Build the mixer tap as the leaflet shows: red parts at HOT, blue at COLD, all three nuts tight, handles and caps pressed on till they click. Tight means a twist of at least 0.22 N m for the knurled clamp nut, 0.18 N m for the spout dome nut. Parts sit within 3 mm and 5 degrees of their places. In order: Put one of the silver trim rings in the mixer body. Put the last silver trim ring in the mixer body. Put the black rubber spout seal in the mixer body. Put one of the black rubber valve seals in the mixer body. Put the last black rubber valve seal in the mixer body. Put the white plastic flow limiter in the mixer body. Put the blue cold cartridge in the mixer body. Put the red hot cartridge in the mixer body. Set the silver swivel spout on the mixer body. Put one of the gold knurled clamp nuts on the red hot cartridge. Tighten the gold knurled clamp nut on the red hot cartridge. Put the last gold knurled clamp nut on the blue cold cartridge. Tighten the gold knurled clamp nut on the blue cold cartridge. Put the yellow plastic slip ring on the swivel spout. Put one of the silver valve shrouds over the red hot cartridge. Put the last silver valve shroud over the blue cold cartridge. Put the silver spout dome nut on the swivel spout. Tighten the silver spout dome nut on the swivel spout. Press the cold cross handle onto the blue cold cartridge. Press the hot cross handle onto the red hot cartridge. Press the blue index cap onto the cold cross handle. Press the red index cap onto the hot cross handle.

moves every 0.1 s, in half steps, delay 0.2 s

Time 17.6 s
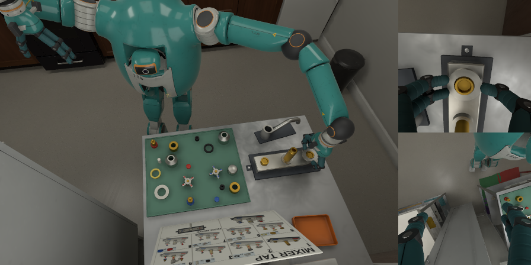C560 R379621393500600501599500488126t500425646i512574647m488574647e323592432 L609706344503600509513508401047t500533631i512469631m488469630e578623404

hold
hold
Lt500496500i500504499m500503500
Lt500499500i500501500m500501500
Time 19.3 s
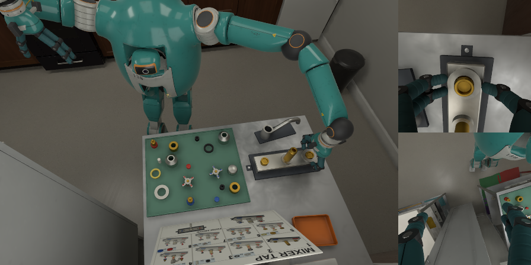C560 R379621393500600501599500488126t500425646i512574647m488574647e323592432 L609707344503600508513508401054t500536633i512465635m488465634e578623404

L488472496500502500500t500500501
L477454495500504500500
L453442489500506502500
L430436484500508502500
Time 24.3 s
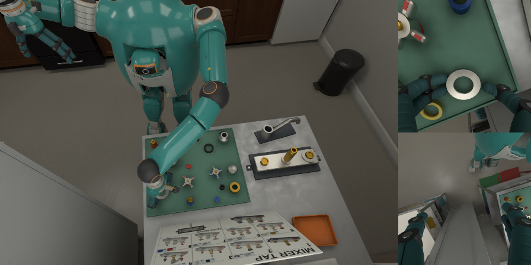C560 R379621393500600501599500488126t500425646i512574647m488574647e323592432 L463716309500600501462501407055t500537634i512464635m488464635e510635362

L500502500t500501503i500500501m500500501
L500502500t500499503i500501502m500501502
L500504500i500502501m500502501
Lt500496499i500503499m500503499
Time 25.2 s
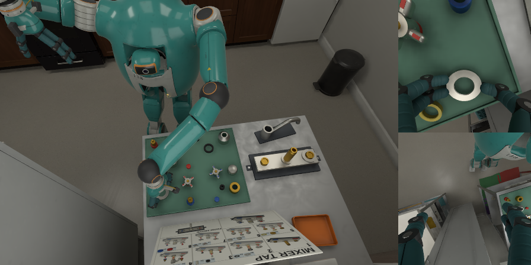C560 R379621393500600501599500488126t500425646i512574647m488574647e323592432 L463717309500600501462501407048t500533632i512468632m488468631e510636362

L518470505
L537458511
L566454520i500503498m500504498
L587458527502500500500
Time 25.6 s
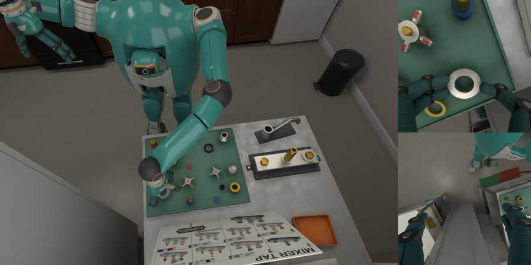C560 R379621393500600501599500488126t500425646i512574647m488574647e323592432 L464714309500600501462501408046t500532631i512469632m488469631e512633362

L603468529
L605482531t500495497i500504499m500504499
L607490532
L607492532e585478543
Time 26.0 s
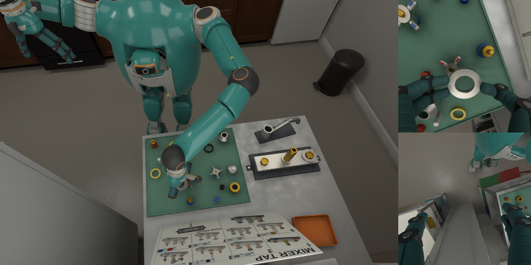C560 R379621393500600501599500488126t500425646i512574647m488574647e323592433 L484704315500600501462501407046t500533631i512469631m488469631e531625365

L609492530e580478548
L607492530e573484551
L609492530e571486557
L608494532e564488558
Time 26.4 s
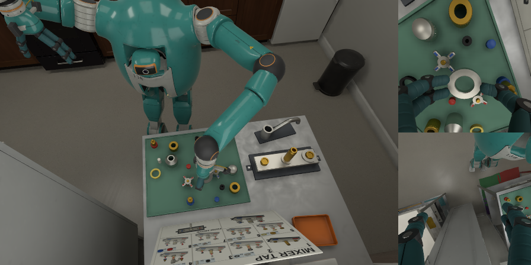C560 R379621393500600501599500488126t500425646i512574647m488574647e323592432 L508702321500600501462501408046t500533631i512469631m488469631e550621374

L608494532e560488559
L607492530e554488560
L605494530e546490559
L607490528
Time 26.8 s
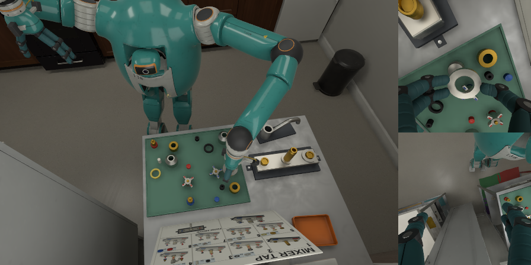C560 R379621393500600501599500488126t500425646i512574647m488574647e323592432 L531700328500600501462501408046t500533631i512469631m488469631e565618387

L605492530
L599496529
L576504519
L547514511
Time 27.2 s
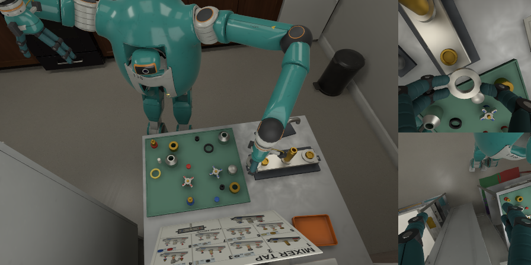C560 R379621393500600501599500488126t500425646i512574647m488574647e323592433 L554699334500600501462501408046t500533630i512469631m488469631e574616400

L521514505
hold
L500500500
hold
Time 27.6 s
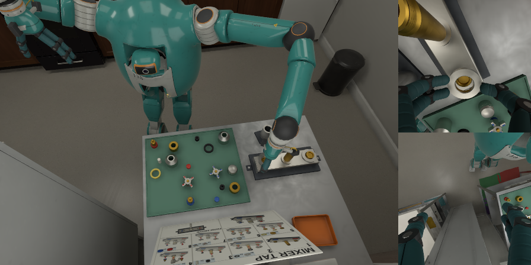C560 R379621393500600501599500488126t500425646i512574647m488574647e323592433 L563701336500600501462502408046t500533630i512469631m488469631e577616404

hold
L500502500500500502500
L502504502
L504508503498500502500
L502510502
L500510500500500502500
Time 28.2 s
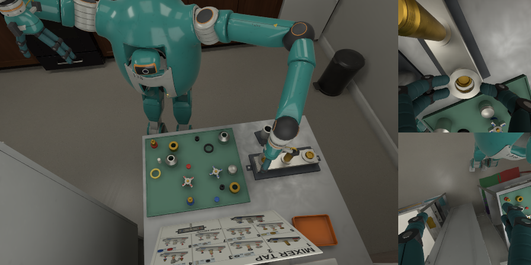C560 R379621393500600501599500488126t500425646i512574647m488574647e323592433 L563701337500600501462501408046t500533630i512469631m488469631e577616405

L500510500
L500510500
L500508500
L500508500
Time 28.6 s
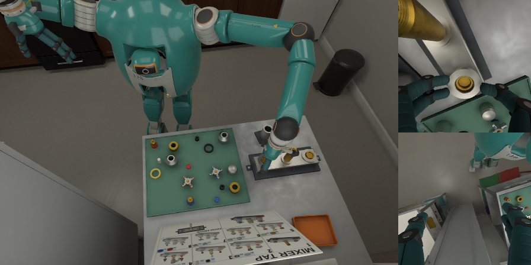C560 R379621393500600501599500488126t500425646i512574647m488574647e323592433 L563703337499600501462500408046t500533630i512469631m488469631e577617405

L500510500
L500510500
L500510500
hold
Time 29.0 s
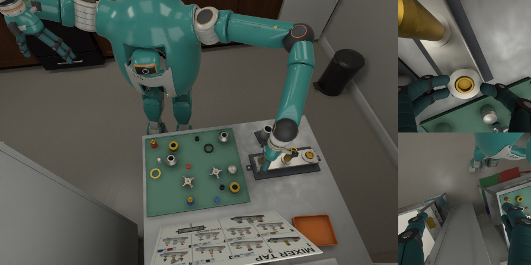C560 R379621393500600501599500488126t500425646i512574647m488574647e323592433 L563705337499600501462500408046t500533630i512469631m488469631e577618404

L500502500
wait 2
Lt500497499i500502499m500502499
Lt500499500i500501500m500501500
Lt500501501i500498500m500498500
Lt500503505i500497503m500497503
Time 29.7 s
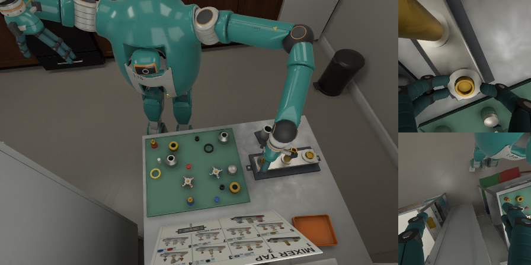C560 R379621393500600501599500488126t500425646i512574647m488574647e323592433 L564707337499600501462500408046t500533630i512469631m488469631e577618404

Lt500504505i500496504m500496504
Lt500502502i500496504m500496504
Lt500501500
hold
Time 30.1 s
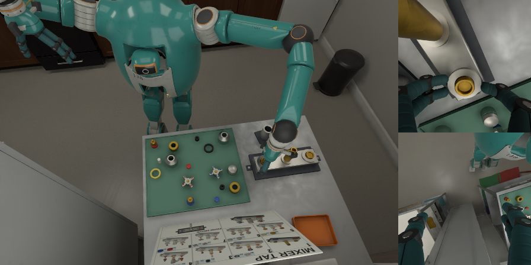C560 R379621393500600501599500488126t500425646i512574647m488574647e323592433 L563707337499600501462500408050t500535633i512467632m488467632e577618404

Lt500501500
L500498500
L500494500
L500492500
L500492500
L500492500
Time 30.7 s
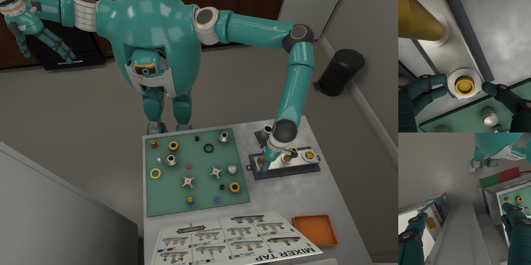C560 R379621393500600501599500488126t500425646i512574647m488574647e323592433 L563706337499600501462500408056t500537635i512464635m488464635e577618404

L492484503500498500500
L477474507
L453474515500496500500
L426484525500490498500
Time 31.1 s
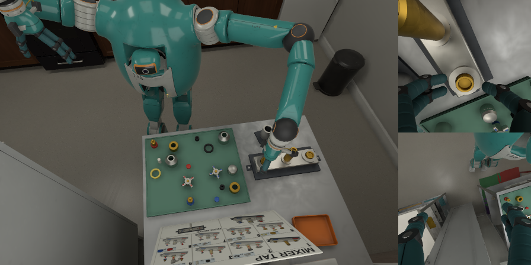C560 R379621393500600501599500488126t500425646i512574647m488574647e323592433 L563704337499600501462500408056t500537635i512464635m488464635e578617405

L409492531500488498500
L400498534502488500500e490492484
L400500534502488500500e487494478
L400500534502486500500e482494471
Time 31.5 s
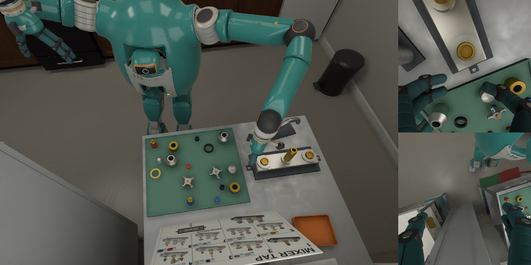C560 R379621393500600501599500488126t500425646i512574647m488574647e323592433 L551700341500600500467500406056t500537635i512464635m488464635e578615406

L402500534502486500500e479496467
L402504536502488498500e476504460
L411520531502488498500e472514454
L424538525502488500500
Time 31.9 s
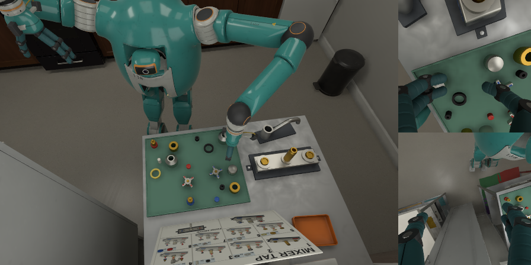C560 R379621393500600500599500488126t500425646i512574647m488574647e323592432 L527700349500600500477500403056t500537635i512464635m488464635e574614400

L443552520502490500500
L468548510500492500500
L487534504
hold
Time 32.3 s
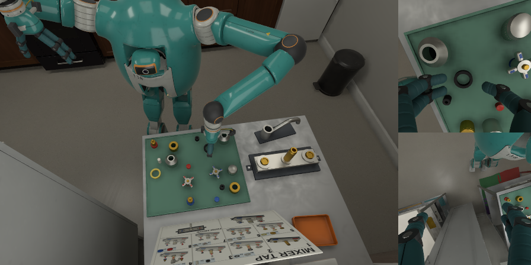C560 R379621393500600501599500488126t500425646i512574647m488574647e323592432 L510707354501600501485501401056t500537635i512464635m488464635e568618390

L500502500
hold
hold
L500508500t500495495i500505495m500505495
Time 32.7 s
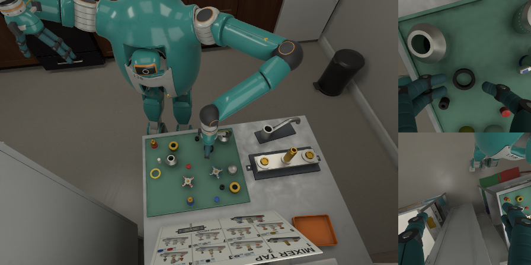C560 R379621393500600501599500488126t500425646i512574647m488574647e323592432 L509711355501600501487501401056t500537635i512464635m488464635e566620388

L502516500t500496499i500503500m500503500
L502518498498500500500t500499498i500503496m500503496
L500516498t500499500i500501500m500501500
L500514500t500496499i500504498m500504498
L500510500t500498497i500501498m500501498
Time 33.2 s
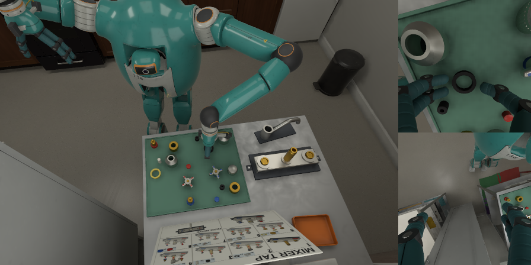C560 R379621393500600501599500488126t500425646i512574647m488574647e323592432 L509714355501600501487501401049t500533632i512467634m488467633e566622388

L500508500t500498500i500502499m500502499
L500506500t500502499i500499499m500500499
L500504500t500501500
hold
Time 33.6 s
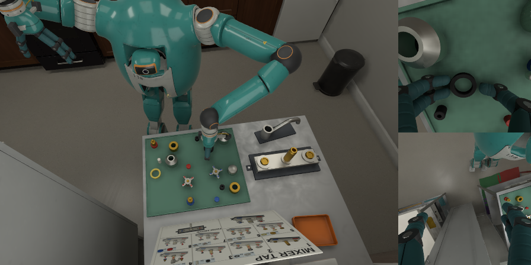C560 R379621393500600501599500488126t500425646i512574647m488574647e323592432 L509716355501600500487500401044t500531630i512470631m488470631e566623387

Lt500501499m500499500
hold
Lt500495500i500504500m500504500
Lt500488500i500511500m500511500
Lt500497500i500501500m500501500
Lt500497499i500502500m500502500
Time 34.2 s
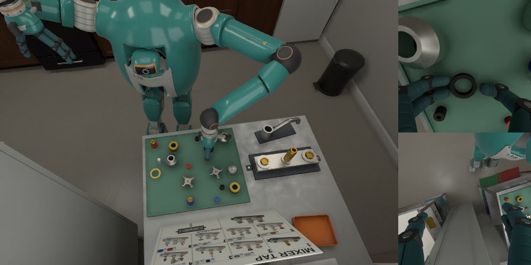C560 R379621393500600501599500488126t500425646i512574647m488574647e323592432 L509717355501600500487500401044t500531629i512470630m488470630e566623387

Lt500497498i500502499m500501499
L500494500
L502484500t500496499i500504499m500504499
L506466499
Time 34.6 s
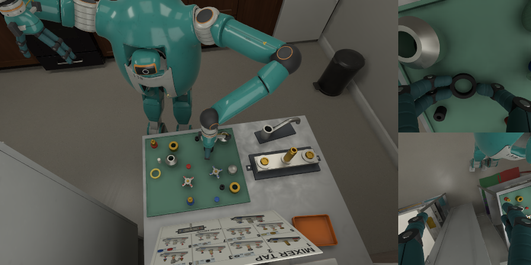C560 R379621393500600501599500488126t500425646i512574647m488574647e323592432 L509717355501600500487501401036t500526629i512473630m488473630e566623387

L517450496t500496499i500504499
L542442492
L567442488
L585452484i500504499
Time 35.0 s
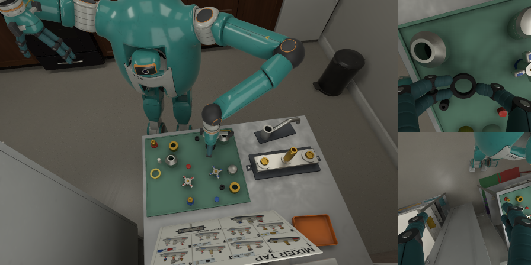C560 R379621393500600501599500488126t500425646i512574647m488574647e323592432 L512708354501600500487500401035t500526629i512474630m488474630e568620390

L594462481e530474557
L598466480
L598466478
L598468480
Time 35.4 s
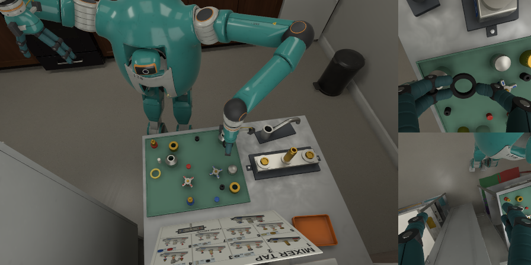C560 R379621393500600501599500488126t500425646i512574647m488574647e323592432 L530698351501600500487501401035t500526629i512474630m488474630e575614402

L598468480498500500500
L600466480
L600466480
L598468480
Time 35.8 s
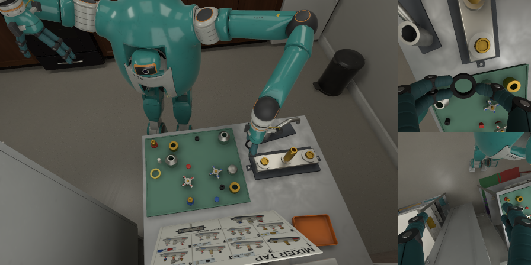C560 R379621393500600501599500488126t500425646i512574647m488574647e323592432 L552691347501600500487500401035t500526629i512474630m488474630e579612411

L600468478
L596472480
L590480481
L568498488
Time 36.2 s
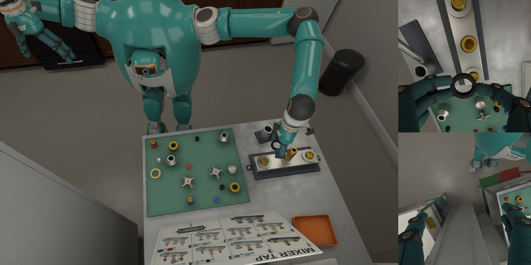C560 R379621393500600501599500488126t500425646i512574647m488574647e323592432 L573684342500600501487501401035t500526629i512474630m488474630e581611415

L544514492
L519514495
hold
L500500500498500498500
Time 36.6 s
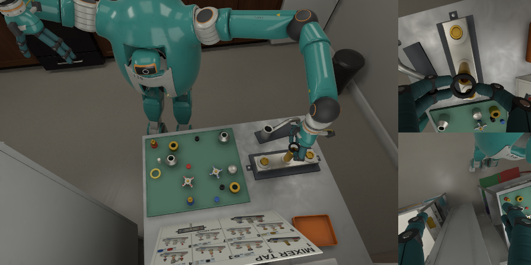C560 R379621393500600501599500488126t500425646i512574647m488574647e323592432 L586684340500600501487501401035t500526629i512474630m488474630e580612413

hold
hold
hold
L500502500
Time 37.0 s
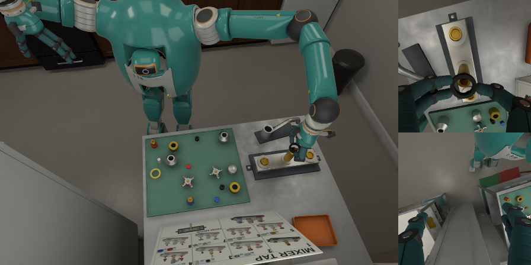C560 R379621393500600501599500488126t500425646i512574647m488574647e323592432 L586684340501600500487500401035t500526629i512474630m488474630e580612413

L500506500
L500510500
L500510500498500502500
L500510498
L502510500
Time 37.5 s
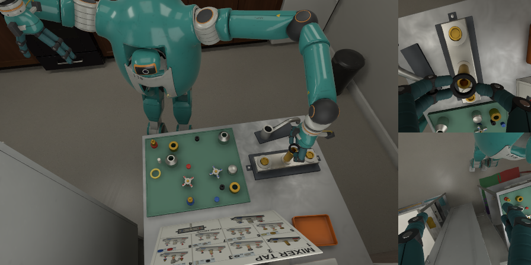C560 R379621393500600501599500488126t500425646i512574647m488574647e323592432 L586686340501600500487500401035t500526629i512474630m488474630e580613413

L500510500
L500510500
L500510500
L500510500
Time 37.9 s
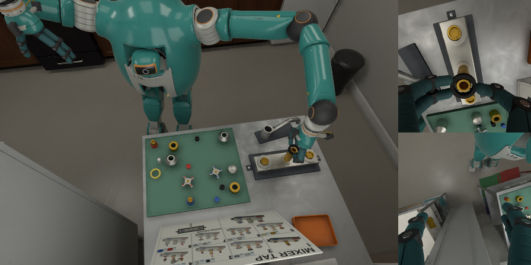C560 R379621393500600501599500488126t500425646i512574647m488574647e323592432 L586688340500600499487499401035t500526629i512474630m488474630e581613413

L500510500e499498496
L500510500e497494493
L500508498e498500498
L500504500e500502498
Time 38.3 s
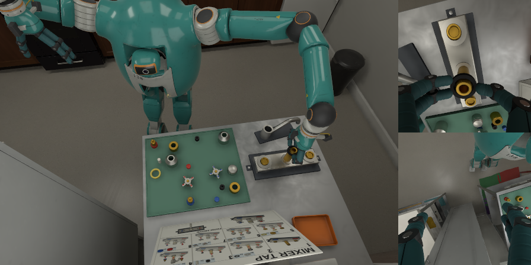C560 R379621393500600501599500488126t500425646i512574647m488574647e323592432 L586690340500600499487499401035t500526629i512474630m488474630e580613413

hold
hold
hold
hold
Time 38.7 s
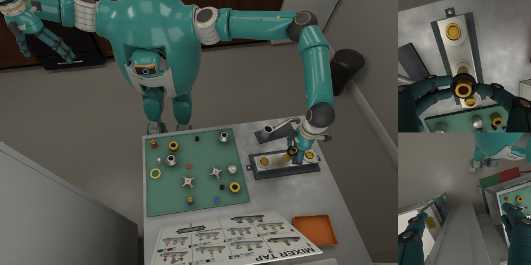C560 R379621393500600501599500488126t500425646i512574647m488574647e323592432 L586691340500600499487499401035t500526629i512474630m488474630e580613413

L500518500
L500536500
L500546500
L500544500
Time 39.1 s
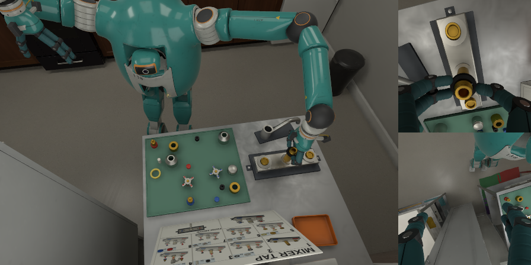C560 R379621393500600501599500488126t500425646i512574647m488574647e323592432 L586692340501600499487499401035t500526629i512474630m488474630e580613412

L500542500
L500540500
L500530500
L500518500
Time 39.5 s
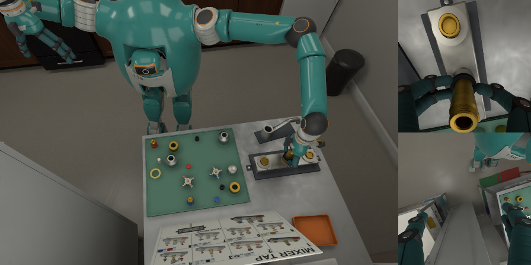C560 R379621393500600501599500488126t500425646i512574647m488574647e323592432 L586703340501600499487499401035t500526629i512474630m488474630e580616410

L500508500
hold
hold
Li500503499
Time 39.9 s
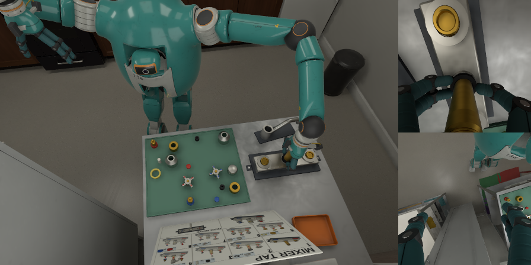C560 R379621393500600501599500488126t500425646i512574647m488574647e323592432 L586706340501600499487499401035t500526629i512474630m488474630e580618409

Lt500499500i500501500m500501500
Lt500501500i500499500m500499500
Lt500502500i500498500m500498500
Lt500503500i500496500m500496500
Lt500504500i500496500m500496500
hold
